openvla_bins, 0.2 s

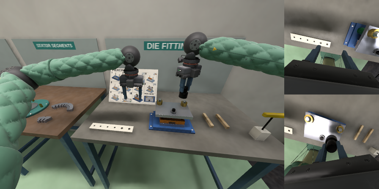R 224 -30 500, 2 86 50, 91 -23 35, 31. L -51 15 518, 0 87 49, 99 5 -10, 70. Base. Camera 472, 0 -87 -49

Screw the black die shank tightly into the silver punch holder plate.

105 135 116 128 69 95 1 128 128 128 128 128 128 162 128 128 128
